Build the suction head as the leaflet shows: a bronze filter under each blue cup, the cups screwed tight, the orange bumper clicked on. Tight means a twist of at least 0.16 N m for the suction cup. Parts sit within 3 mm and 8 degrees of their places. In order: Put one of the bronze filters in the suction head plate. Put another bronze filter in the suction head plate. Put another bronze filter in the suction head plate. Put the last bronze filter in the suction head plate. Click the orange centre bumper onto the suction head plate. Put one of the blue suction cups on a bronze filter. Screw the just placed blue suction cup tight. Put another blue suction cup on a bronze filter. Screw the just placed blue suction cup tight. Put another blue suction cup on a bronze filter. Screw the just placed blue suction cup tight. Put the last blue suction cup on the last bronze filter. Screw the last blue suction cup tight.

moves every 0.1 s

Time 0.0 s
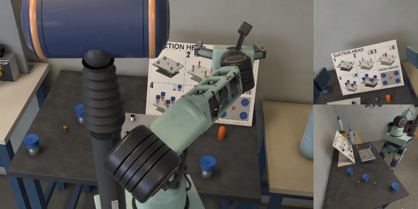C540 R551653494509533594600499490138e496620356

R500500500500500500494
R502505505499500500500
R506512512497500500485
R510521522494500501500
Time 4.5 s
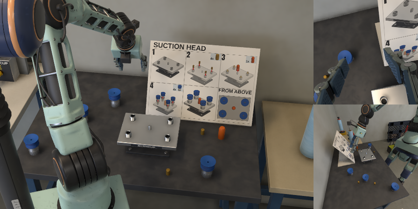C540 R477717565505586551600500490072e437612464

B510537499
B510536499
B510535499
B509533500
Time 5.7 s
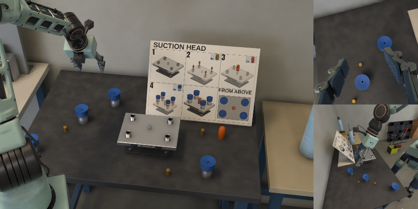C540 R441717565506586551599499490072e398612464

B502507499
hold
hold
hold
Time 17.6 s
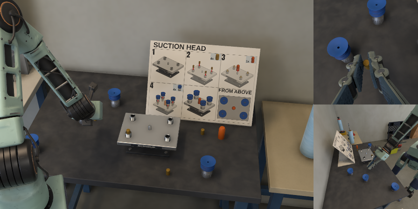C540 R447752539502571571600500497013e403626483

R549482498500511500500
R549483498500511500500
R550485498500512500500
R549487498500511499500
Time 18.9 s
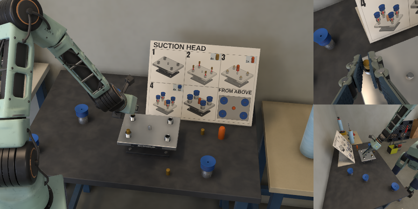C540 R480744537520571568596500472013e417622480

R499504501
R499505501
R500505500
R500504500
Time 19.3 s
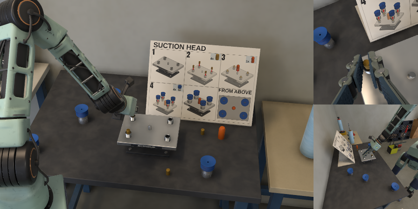C540 R480746537520571568596500472013e417624481

R500504500
R500505500
R500505500
R500504500
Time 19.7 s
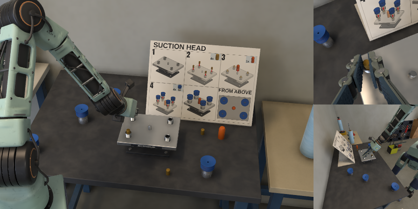C540 R480748537520571568596500472013e417625483

R500503500
R500502500
hold
hold
R500500500500500500500
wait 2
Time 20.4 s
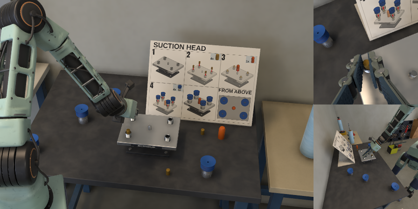C540 R480749537520570568596500472013e417626483

hold
R500500500500500500515
R500500500500500500513
hold
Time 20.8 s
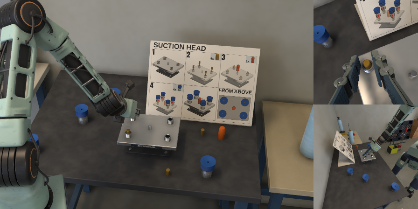C540 R480749537520570568596500472026e417626483

hold
hold
hold
R504494493500501500500
R510488483500502500508
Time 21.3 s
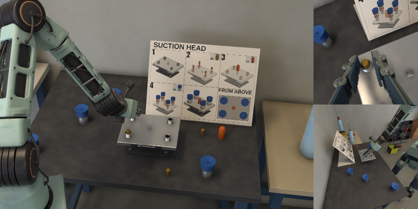C540 R481747535521571568596500471026e418625483

R518490470500505500500
R524497461500507500512
R525501456500507501500
R526503455500507500503
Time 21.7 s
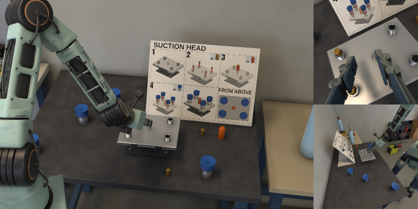C540 R491745517527571565592500462041e424622479

R526505455500507500500
R526508456499507500500
R526510457499507500500e526514506
R526513457500508500500e530519508
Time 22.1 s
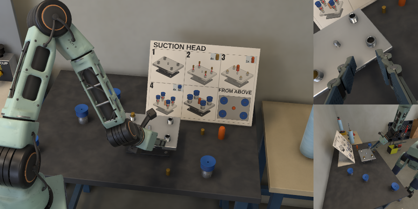C540 R503749497534571562588500452042e435626480

R524519461500508500500e534525510
R520525465500507500500e535530511
R513527476499506500500e528532510
R507524488499504500500e517525510
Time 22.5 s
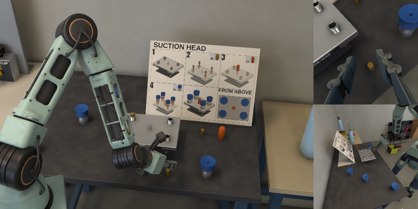C540 R510760484540571558583500444042e450638485

R502514496500502500500e507515507
R501504498500501500500e501505502
hold
hold
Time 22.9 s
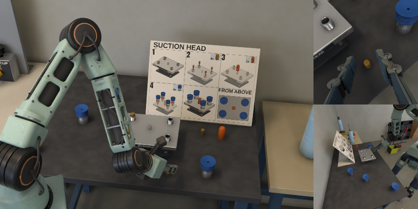C540 R511762483541571558582500443042e452642486

R501507504
R502514507500500500491
R503515506
R502511504500500500488
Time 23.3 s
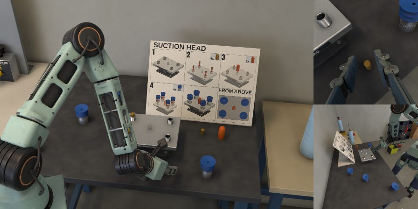C540 R511767486540571558582500443030e453646488

R501507501
R501504501
hold
R500501500
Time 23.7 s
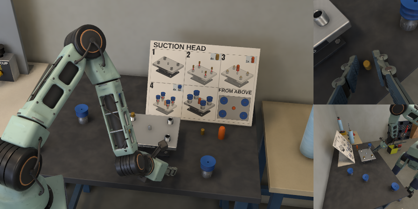C540 R512769486540571558582500443030e454648489

R500501500500500500470
R500500500
hold
hold
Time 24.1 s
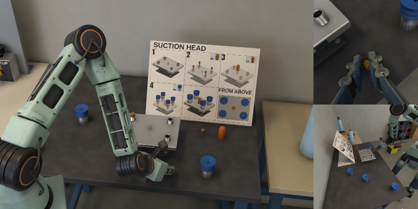C540 R512769486540571558582500443013e454649489

hold
hold
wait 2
R500491500500501500500
R500480501
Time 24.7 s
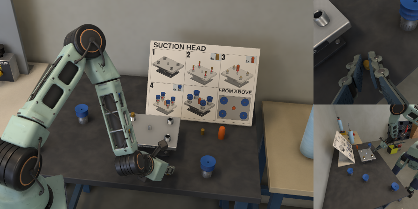C540 R512769486541571558582500442013e453647488

R500468505499501500500
R500460510500502500500
R499461518500503500500
R499465527500503500500e463465484
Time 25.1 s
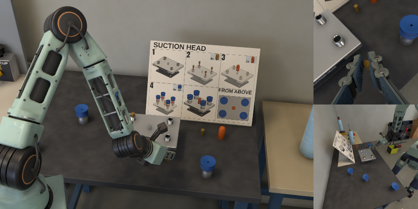C540 R512752491542571556580500440013e442630481

R498475537500503500500e465476490
R498484541500503499500
R499493535
R499499525500502500500
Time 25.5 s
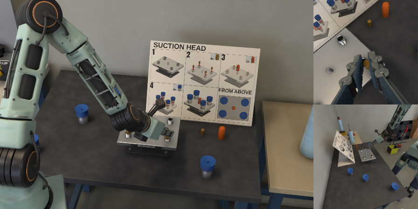C540 R511744505544571554578500437013e430622478

R499501512
R499500503
hold
hold
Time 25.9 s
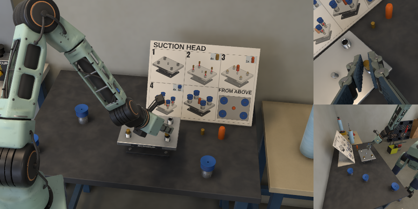C540 R511744510545571554577500436013e428623479

hold
R501502501
R503504502
R503504501
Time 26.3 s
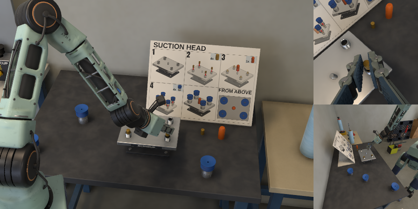C540 R511745510545571554577500436013e429624480

R501504500
R500504500
R500505500
R500507500
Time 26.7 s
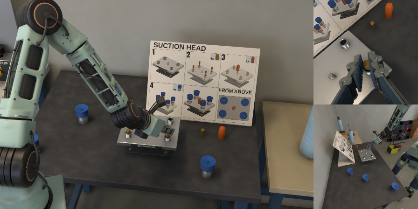C540 R511746510545571554577500436013e429625481

R501500501500500500500
R501496501
hold
hold
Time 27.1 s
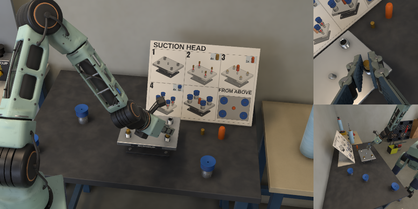C540 R511746510545571554577500436013e429625481

hold
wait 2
R500499501
hold
R500499500
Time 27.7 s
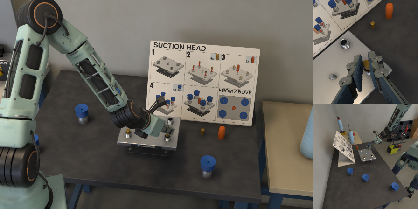C540 R511746510545571554577500436013e429625481

hold
R500501499
R500503499
R500504499
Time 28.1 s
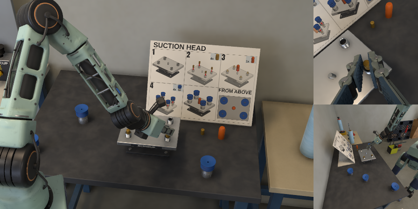C540 R511746510545571554577500436013e429625481

R500504500
R500504500
R500504500
R500504500
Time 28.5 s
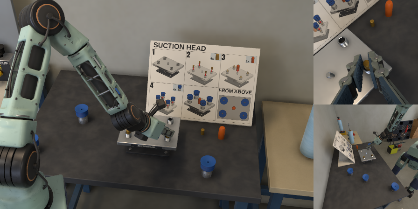C540 R511748510545571554577500436013e430627482

R500504500
hold
R500502500
hold
hold
R500500500500500500500
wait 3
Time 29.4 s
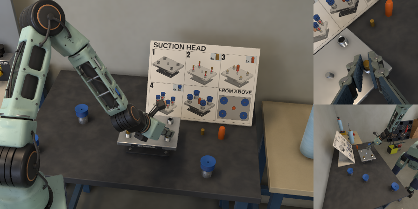C540 R511749510545571554577500436013e430628483

R500500500500500500515
R500500500500500500513
hold
hold
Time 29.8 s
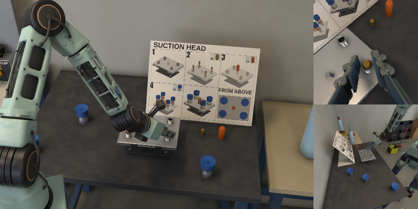C540 R511749510545571554577500436026e430628483

hold
hold
R508495506499500500503
R517492514499501501509
R528497522499503501500
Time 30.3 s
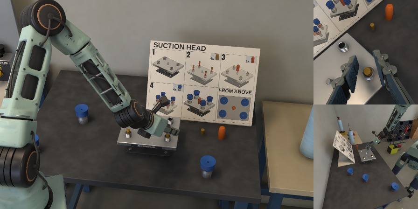C540 R515747513545571554576500435035e431626482

R537506528498504501505
R541512531498505501500
R541514531499505501500
R539518530499505501500
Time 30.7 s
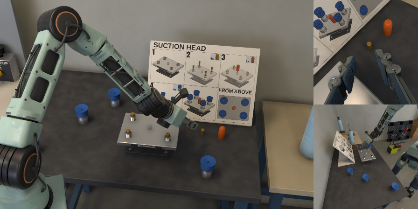C540 R532751526547574549572500430040e442634485

R536522527499505501500
R525524519499503501500
R515523511499502500503
R506514505500502500503
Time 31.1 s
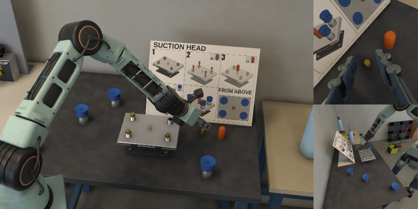C540 R544761535548575544568500427041e452644487

hold
R500500500
hold
hold
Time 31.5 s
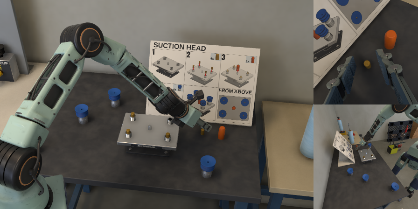C540 R545762535549575544567500426043e452646488

hold
R501510503500500500493
R502519505500499500487
R502517504
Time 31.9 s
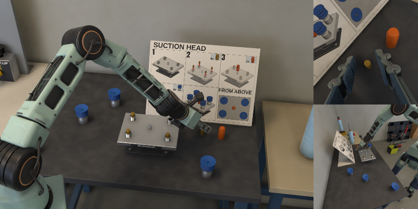C540 R545766536548575545568500426035e453650490

R502509502
R501504501
R500502500
hold
